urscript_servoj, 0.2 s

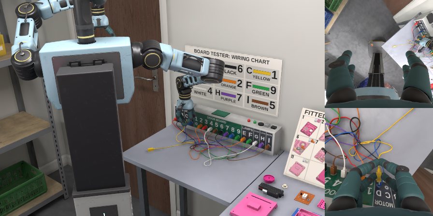R joints 11 71 -40 98 -115 67 138, 375 -411 95, -1 0 -100, 45 90 0, 0, tips 18 -4 130, 19 5 132, -19 11 130, -19 -11 130. L joints 121 9 -90 82 -60 99 -15, 411 -32 530, 0 0 -100, 0 -100 0, 112, tips 19 66 131, 19 -66 131, -19 -66 131, -19 66 131. Torso joints 863. Base. Camera -1314 -152 936, 91 -8 -40, -11 -99 -5
servoj([0.1857, 1.2332, -0.6939, 1.7138, -2.0041, 1.1652, 2.4163]) # right
rq_move(255) # right
set_thumb([0.018, -0.004, 0.130]) # right
set_index([0.019, 0.005, 0.132]) # right
set_middle([-0.019, 0.011, 0.130]) # right
set_ring([-0.019, -0.011, 0.130]) # right
servoj([2.1097, 0.1612, -1.5752, 1.4296, -1.0528, 1.7205, -0.2637]) # left
rq_move(0) # left
set_thumb([0.019, 0.066, 0.131]) # left
set_index([0.019, -0.066, 0.131]) # left
set_middle([-0.019, -0.066, 0.131]) # left
set_ring([-0.019, 0.066, 0.131]) # left
set_torso([0.863])
set_base([0.000, 0.000, 0.0000])

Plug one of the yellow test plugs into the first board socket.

servoj([0.2251, 1.1605, -0.6643, 1.5785, -2.0016, 1.1949, 2.6031]) # right
set_thumb([0.018, 0.024, 0.111]) # right
set_index([0.019, -0.037, 0.095]) # right
set_middle([-0.019, -0.028, 0.101]) # right
set_ring([-0.019, 0.028, 0.101]) # right
